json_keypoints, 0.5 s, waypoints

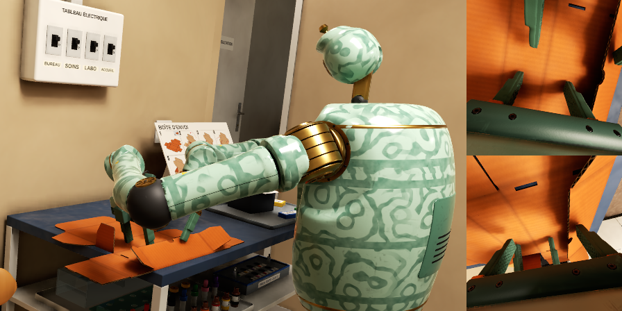R 460 156 924, 1 49 -87, -100 5 1, 104. L 497 217 897, -2 -34 -94, -100 8 0, 69. Base. Camera -374 1201 1317, 53 -84 -14, -83 -55 12
{"right": {"points": [458.6, 97.0, 1028.1, 522.1, 152.8, 922.8, 398.5, 159.6, 924.6]}, "left": {"points": [499.5, 257.4, 1010.3, 452.2, 220.9, 897.1, 541.0, 213.5, 897.5]}, "base": [0.0, 0.0, 0.000]}

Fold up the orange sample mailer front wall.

{"right": {"points": [457.5, 99.5, 1009.5, 527.0, 152.1, 906.4, 403.8, 159.1, 901.0]}, "left": {"points": [498.8, 257.5, 1000.1, 450.7, 221.3, 887.1, 540.2, 213.6, 887.1]}, "base": [-0.1, 0.1, 0.000]}
